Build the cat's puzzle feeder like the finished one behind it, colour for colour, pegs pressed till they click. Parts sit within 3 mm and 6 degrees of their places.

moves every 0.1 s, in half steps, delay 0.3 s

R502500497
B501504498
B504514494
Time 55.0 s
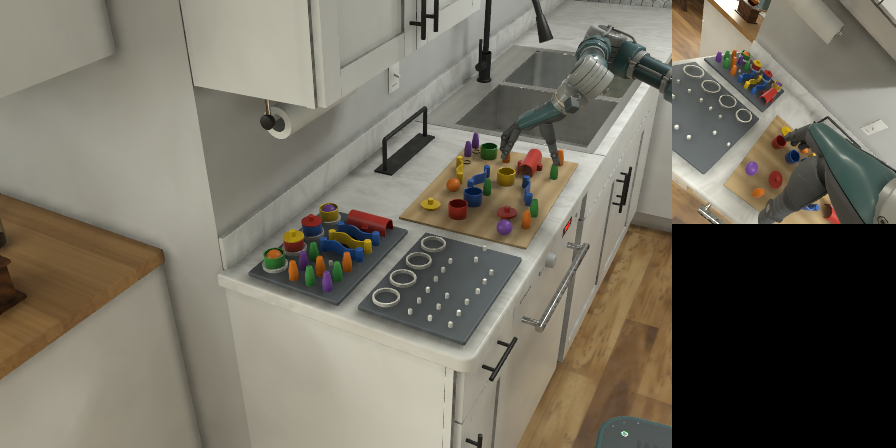C531 R603680615501600500409501542096t515488623i521606624m504606625r487607622l472604602e659639680

B509528489
B513542484
R494500491 B516552480
B518557477
B519558476
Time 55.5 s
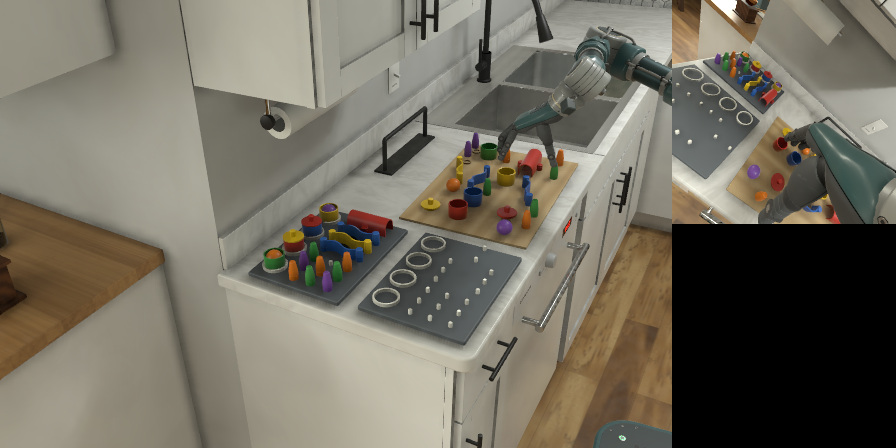C531 R597680611500600499411501545096t515488623i521606624m504606625r487607622l472604602e654639673

B518555477
B516549480
B512539484
B508527489
B504512495
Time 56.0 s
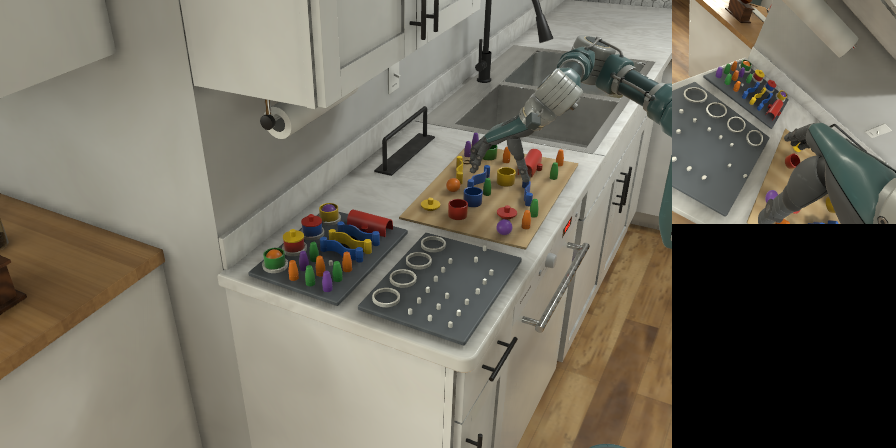C531 R579681597501600500415501552096t515488623i521606624m504606625r487607622l472604602e643639655

hold
hold
hold
hold
hold
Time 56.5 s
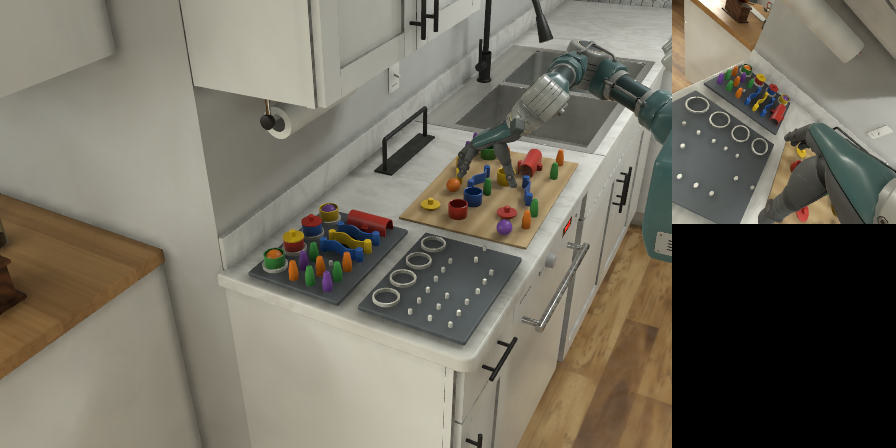C531 R575680594501600499416501554096t515488623i521606624m504606625r487607622l472604602e639639651

hold
hold
hold
hold
hold
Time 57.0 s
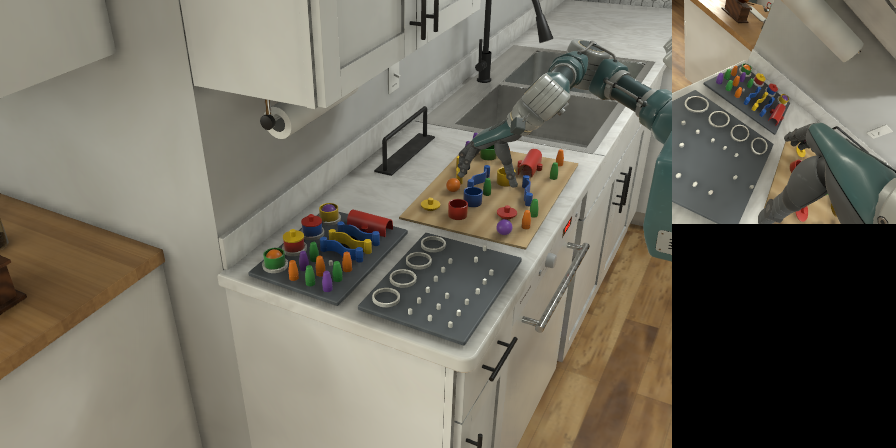C531 R574681594501600499416501554096t515488623i521606624m504606625r487607622l472604602e639639651

Rm500497500
Ri498500500m500480498r500487501l500497502
Ri496500500m500453483r500460494l502476507
Ri495500500m502445459r502440468l506444494
Rm503463455r503451451l507441464
Ri498500500m502487469r502478455l504465454
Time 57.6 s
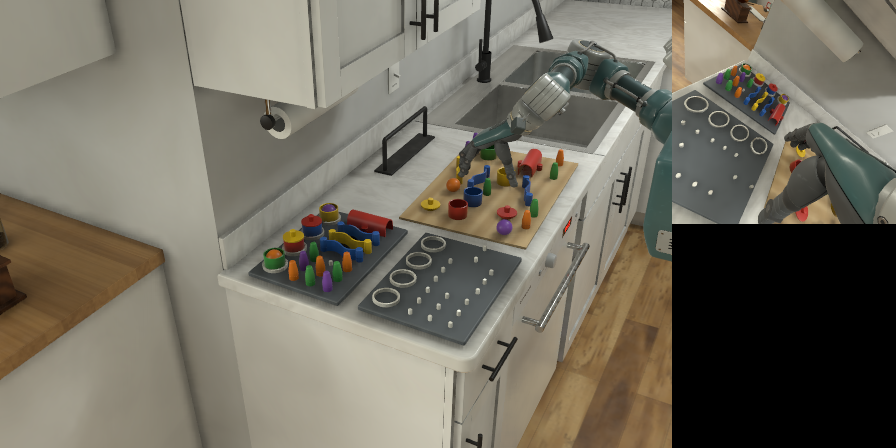C531 R575680594501600499416501554095t515488623i520606624m504591624r487597623l472602604e639639651

Rr501496477l501493469
Rl500501487
Rr500500498
R501500496
R503502492497500498500r500501499
